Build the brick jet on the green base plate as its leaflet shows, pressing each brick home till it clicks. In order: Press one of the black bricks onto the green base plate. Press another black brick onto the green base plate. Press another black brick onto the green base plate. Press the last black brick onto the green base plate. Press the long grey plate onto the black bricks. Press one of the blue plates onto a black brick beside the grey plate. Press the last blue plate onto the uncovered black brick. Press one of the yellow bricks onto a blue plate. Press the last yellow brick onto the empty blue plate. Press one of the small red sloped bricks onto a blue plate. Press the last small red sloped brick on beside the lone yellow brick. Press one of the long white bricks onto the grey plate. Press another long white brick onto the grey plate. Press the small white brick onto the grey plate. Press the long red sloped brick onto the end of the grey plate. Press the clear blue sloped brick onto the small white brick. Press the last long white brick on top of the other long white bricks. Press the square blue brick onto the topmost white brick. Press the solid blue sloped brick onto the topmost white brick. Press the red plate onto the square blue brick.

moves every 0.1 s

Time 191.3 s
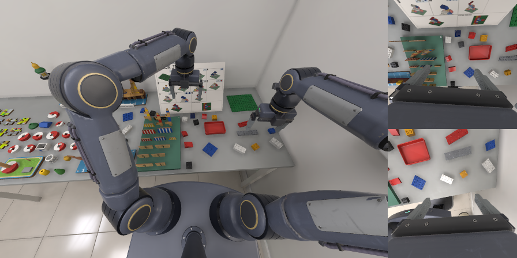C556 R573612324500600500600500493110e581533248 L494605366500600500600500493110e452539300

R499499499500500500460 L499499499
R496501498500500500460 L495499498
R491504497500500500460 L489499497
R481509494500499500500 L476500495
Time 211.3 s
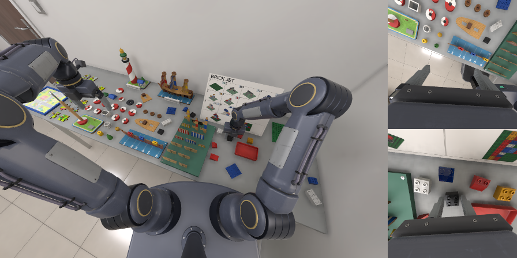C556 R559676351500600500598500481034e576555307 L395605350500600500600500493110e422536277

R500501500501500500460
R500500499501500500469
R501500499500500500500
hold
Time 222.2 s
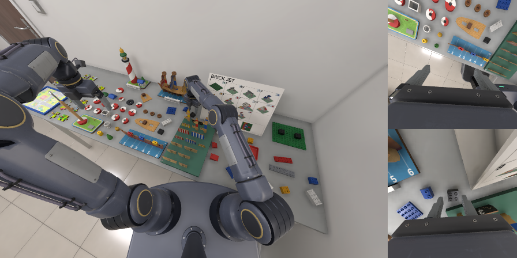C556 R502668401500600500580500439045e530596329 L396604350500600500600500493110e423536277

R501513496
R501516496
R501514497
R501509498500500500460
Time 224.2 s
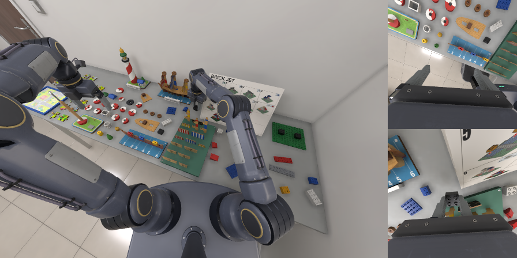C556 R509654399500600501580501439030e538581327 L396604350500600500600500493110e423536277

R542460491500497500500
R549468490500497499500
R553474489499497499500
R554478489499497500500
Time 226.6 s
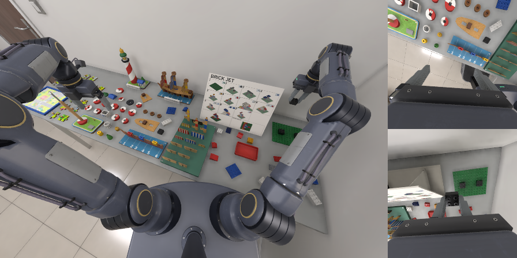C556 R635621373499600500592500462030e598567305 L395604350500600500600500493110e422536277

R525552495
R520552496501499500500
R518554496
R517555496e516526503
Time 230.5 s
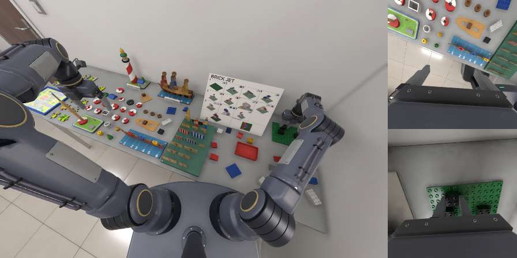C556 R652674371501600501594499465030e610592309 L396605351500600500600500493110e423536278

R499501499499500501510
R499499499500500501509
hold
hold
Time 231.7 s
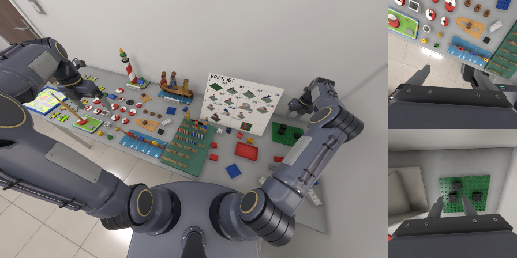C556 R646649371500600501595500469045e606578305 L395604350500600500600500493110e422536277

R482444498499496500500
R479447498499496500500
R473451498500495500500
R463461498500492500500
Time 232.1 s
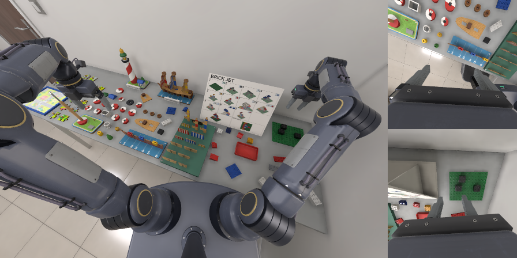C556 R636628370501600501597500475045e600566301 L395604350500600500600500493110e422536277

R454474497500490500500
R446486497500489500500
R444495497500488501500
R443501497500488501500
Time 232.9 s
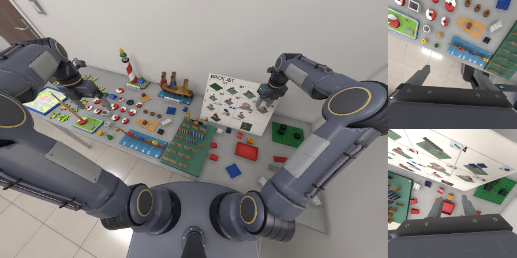C556 R591625369501600501600499509045e587548293 L395605350500600500600500493110e422536277

R444503497500488501500
R442504497500488501500
R444504497499488500500
R443504497500488500500
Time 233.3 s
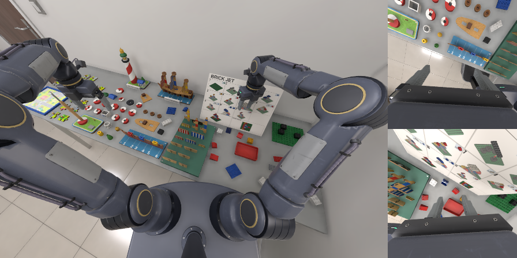C556 R566626369501600500596499527045e581546294 L395605350500600500600500493110e422536277

R444503497500488500500
R444503497500488500500
R444503496500488501500
R443504496500488501500
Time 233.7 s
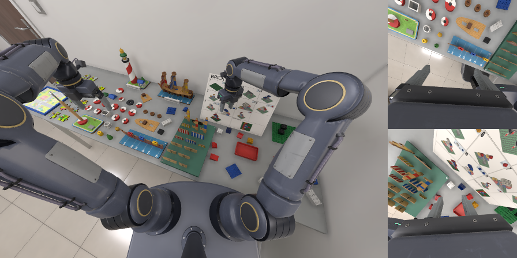C556 R543628368500600500590500543045e574546299 L395605350500600500600500493110e422536277

R444503497500488500500
R443504498500488500500
R443504497500488500500
R444504497500488501500
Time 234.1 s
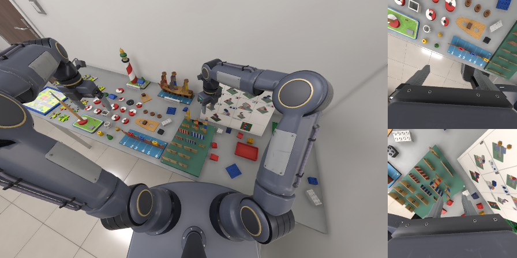C556 R519630368501600500581499558045e563549305 L395605350500600500600500493110e422536277

R445505497500488501500
R446507497500488500500
R445510497501489500500
R447516497501489500500
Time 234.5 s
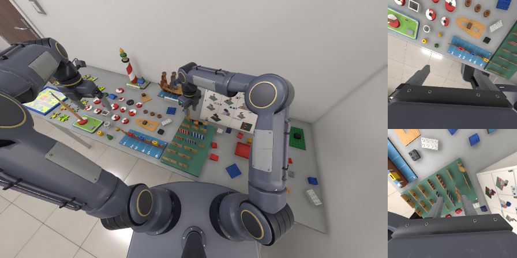C556 R495634367501600500570499571045e549554311 L396605350500600500600500493110e423536277

R449522497500489501500e466524516
R451527497500489501500e466528516
R452530497500490500500
R453531497501490500500
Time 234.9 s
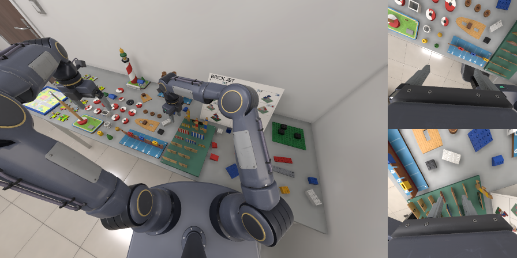C556 R474645367501600500559500581045e534565317 L396605350500600500600500493110e423536277

R453531498501490501500
R455530498500490501500
R456531497500490500500
R460531497501491500500
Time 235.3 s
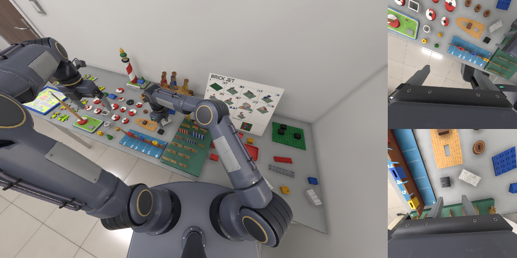C556 R455659367501600500546500589045e517580319 L396605350500600500600500493110e423536277

R468529498501493501500
R482523499
R494517499
R500508500
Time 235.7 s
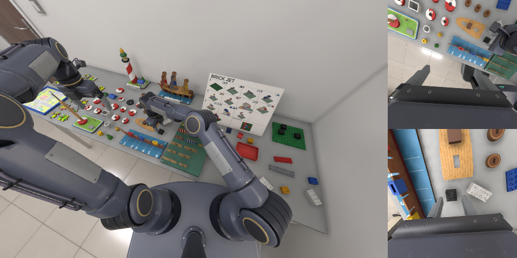C556 R449668366500600500542500591045e508591318 L396605350500600500600500493110e423535277

R501502499500500500500
hold
hold
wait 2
R502499499
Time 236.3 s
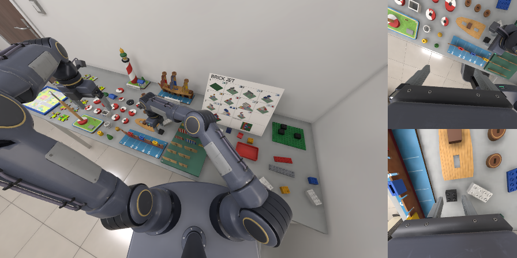C556 R449668367500600500542500591045e508592318 L396605350500600500600500493110e423536277

R503499499
hold
hold
hold
R501503498
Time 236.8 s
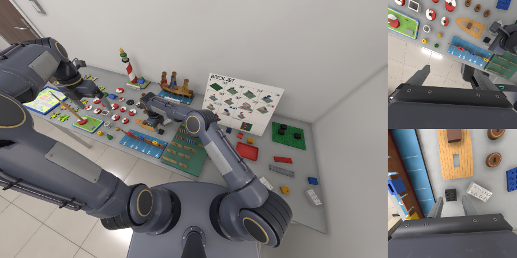C556 R449668367500600500542500591045e509591318 L396605350500600500600500493110e423536277

R502507497
R503512496
R503515497
R502514497
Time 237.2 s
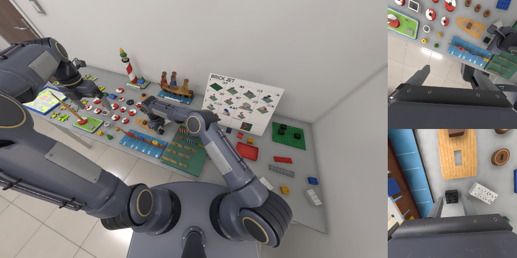C556 R450674365500600500542500591045e509592319 L396605350500600500600500493110e423536277

R501509499500500500460
R501504499500499500460
R500501499500500500460
R500499499500500500460
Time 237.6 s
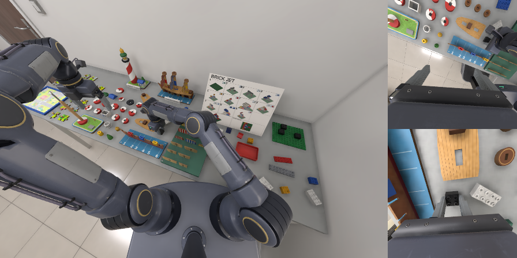C556 R449676365501600500542500591031e509594319 L396605350500600500600500493110e423536277

R500499499500500500469
hold
R501499499
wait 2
R502492499
R504484499
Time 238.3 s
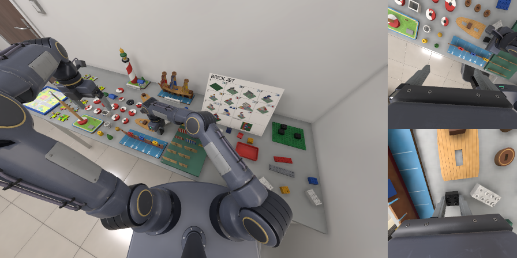C556 R450675365501600500542500591030e509594319 L396605350500600500600500493110e423536277

R515475498
R528469497
R540462496
R544461495500499500500
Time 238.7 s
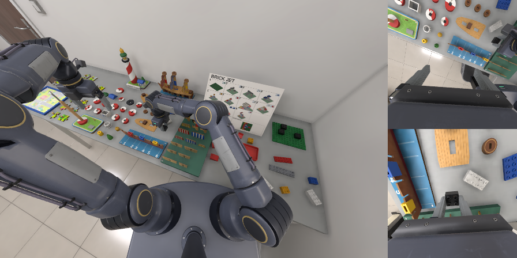C556 R459663365500600500542500591030e519579320 L396605350500600500600500493110e423536277

R545462495e544462498
R546462495
R547463496
R547464495
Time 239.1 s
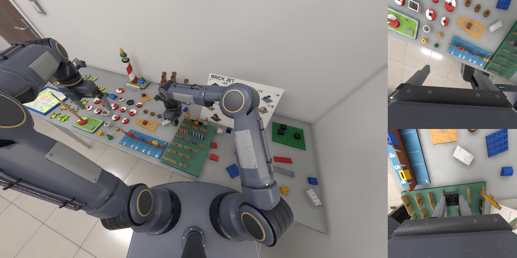C556 R478647363500600501541499591030e537563317 L396605350500600500600500493110e423536277

R548466495500499500500
R549467495
R552470495
R553476495
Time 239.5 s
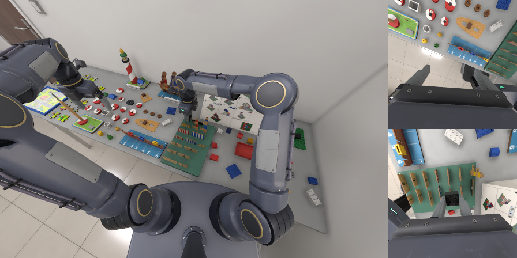C556 R498634361500600501540499592030e554552309 L396605350500600500600500493110e423536277

R556485495499499500500
R558493495
R559499495
R559502495
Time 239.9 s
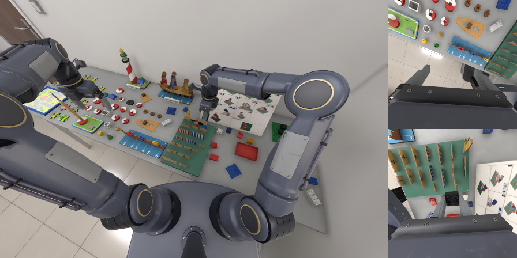C556 R522630359500600500539500592030e569547301 L395605350500600500600500493110e422536277

R559506494
R559509494500499500500
R557511495
R558512495500499499500
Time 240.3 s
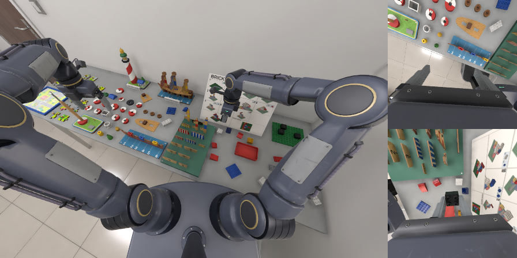C556 R546634356499600500538500592030e580545293 L395605350500600500600500493110e422536277

R558513495e523503486
R558513495
R557513495500499500500
R557513494
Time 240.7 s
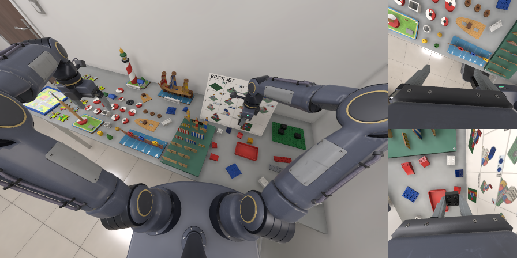C556 R570639354500600500537500593030e589546287 L395604350500600500600500493110e422536277

R556513495
R556513495
R557513495
R558513495501499500500
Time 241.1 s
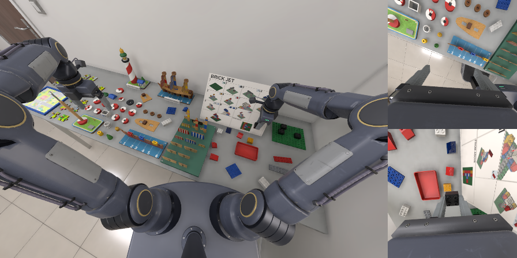C556 R593645352500600500537500593030e596548284 L395604350500600500600500493110e422536277

R557513495
R556514495
R556517495
R555520495500499499500
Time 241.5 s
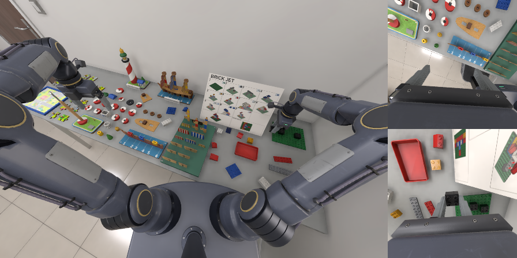C556 R617651350499600500536500593030e603553283 L395604350500600500600500493110e422536277

R553525495
R549529495
R542531496
R534530497
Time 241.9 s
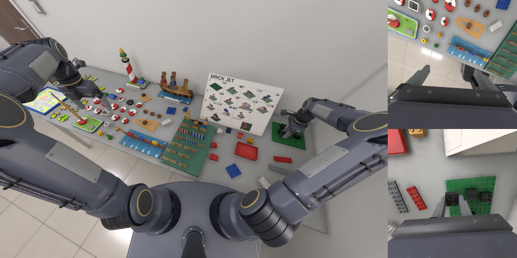C556 R637663348500600500535500594030e611564286 L395604350500600500600500493110e422536277

R520524498
R508516498
R501508499
hold
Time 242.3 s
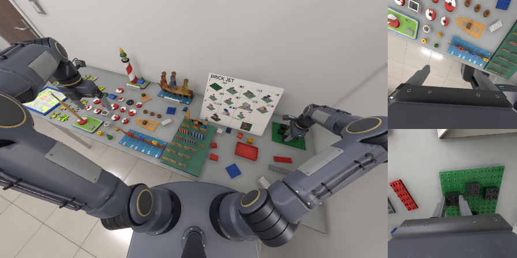C556 R643671347500600500535500594030e615570288 L395604350500600500600500493110e422536277

hold
hold
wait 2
R498499500
hold
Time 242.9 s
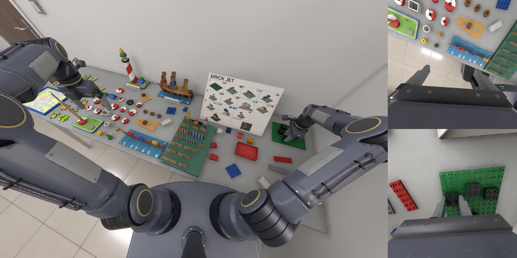C556 R643671348500600500535500594030e614570288 L395604350500600500600500493110e422536277

hold
hold
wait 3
R501501500
R501502501
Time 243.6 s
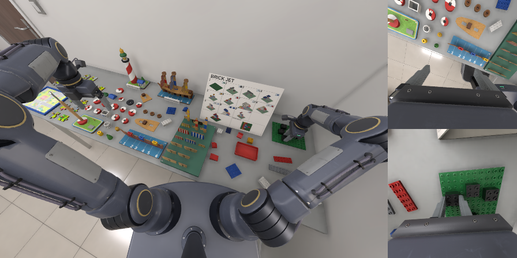C556 R643672348500600500535500594030e614570288 L395604350500600500600500493110e422536277

R501503502
R501502502500499500500
R501502500
R500502499
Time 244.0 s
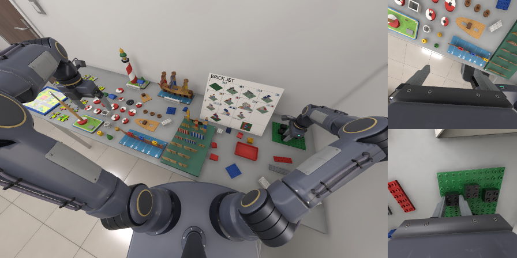C556 R643673349500600500534500594030e615571289 L395604350500600500600500493110e422536277

R500503499
R500504499
R499506499
R499509498
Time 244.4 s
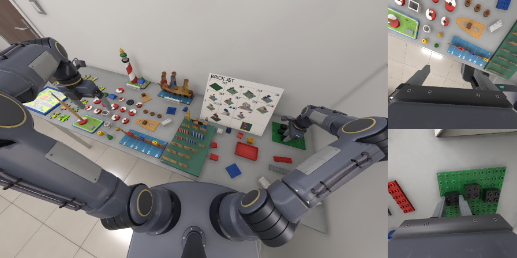C556 R643674349500600500535500594030e615572290 L395604350500600500600500493110e422536277

R499510498
R498510498
hold
hold
R499505499
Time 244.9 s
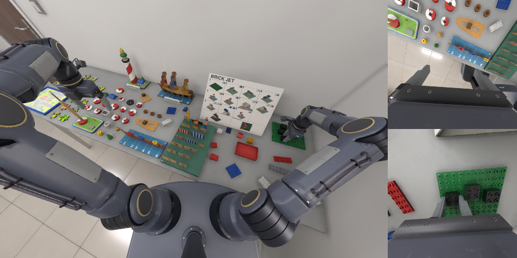C556 R644674349501600500535499594030e616572290 L396605351500600500600500493110e422536278

R499501499500500501510
R499500499500500501509
hold
hold
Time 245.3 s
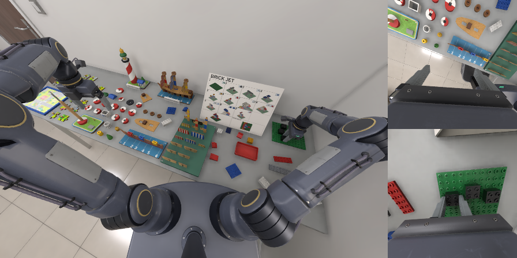C556 R643674349500600500535500594036e615572289 L395604350500600500600500493110e422536277

hold
R500499499500500500500
R500497499
R500493499
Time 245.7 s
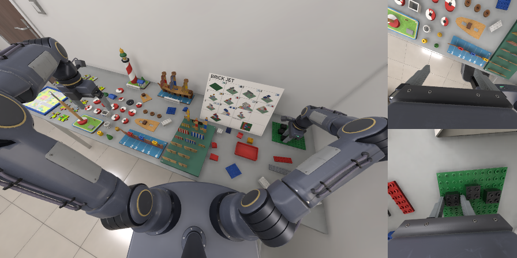C556 R643674348500600500535500594039e615572289 L395604350500600500600500493110e422536277

R499486498
R497477493
R493472485
R487478471
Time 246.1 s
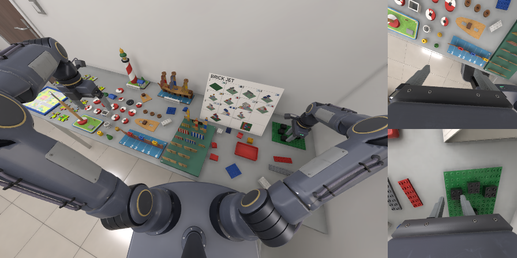C556 R641665344500600500535500594039e613566285 L395604350500600500600500493110e422536277

R481488458500500500506
R479496452e492473468
R478499450500501500500
R478500450
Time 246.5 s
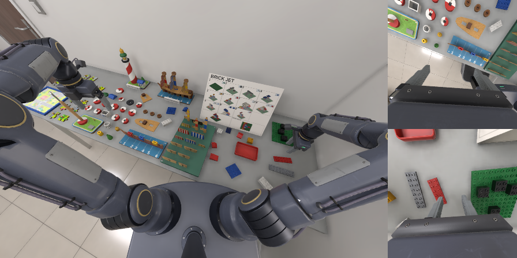C556 R632663325501600501535499594045e609554273 L395604350500600500600500493110e422536277

R478499451
R478499450
R479501452
R483509463
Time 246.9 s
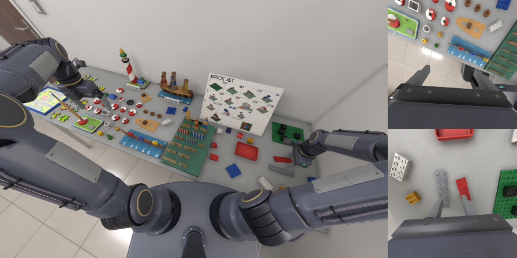C556 R623664305501600501535499594045e602545262 L395604350500600500600500493110e422536278

R488517474
R495519487
R498515495
R499508498
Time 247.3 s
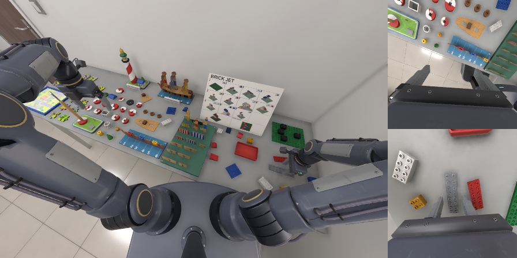C556 R621671301500600500535500594045e603546262 L395604351500600500600500493110e422536278

hold
R500500499
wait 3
R500500500
R501500500
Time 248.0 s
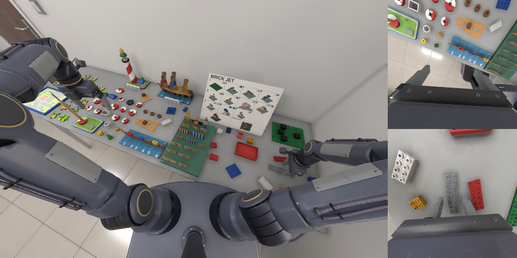C556 R621671301500600500535500594045e604546263 L395604350500600500600500493110e422536278

hold
hold
hold
R500503499
R501506499
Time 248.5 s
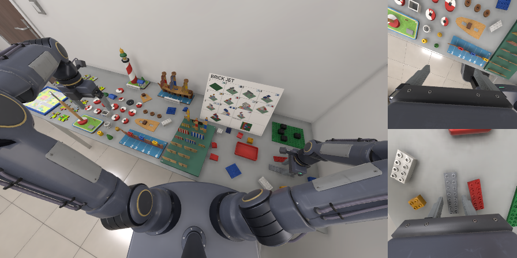C556 R621672301500600500535500594045e604546263 L395604350500600500600500493110e422536278

R502511499
R502513499
R501512499
R500508499500501500460
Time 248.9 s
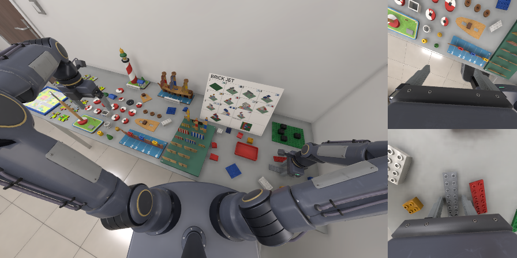C556 R622677300500600500535500594045e607550265 L395604350500600500600500493110e422536278

R499504499500501500460
R499501500500500500460
hold
R500499500500500500460
